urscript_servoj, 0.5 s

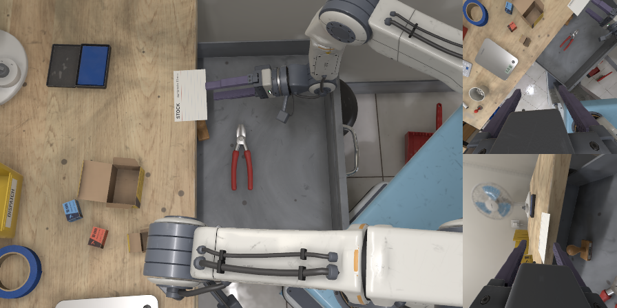R joints -14 81 102 147 81 -92, 780 72 174, 67 71 -21, -14 -15 -98, 56. L joints 39 -7 121 0 66 -39, 493 359 505, 0 0 -100, 0 -100 0, 80. Torso joints 849. Camera 412 332 1292, 20 -15 -97, -72 -70 -4
servoj([-0.2431, 1.4174, 1.7848, 2.5728, 1.4153, -1.6027]) # right
rq_move(77) # right
servoj([0.6851, -0.1282, 2.1110, -0.0001, 1.1586, -0.6851]) # left
rq_move(0) # left
set_torso([0.849])

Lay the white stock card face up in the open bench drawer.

servoj([-0.2874, 1.4286, 1.6795, 2.6073, 1.3348, -1.5518]) # right
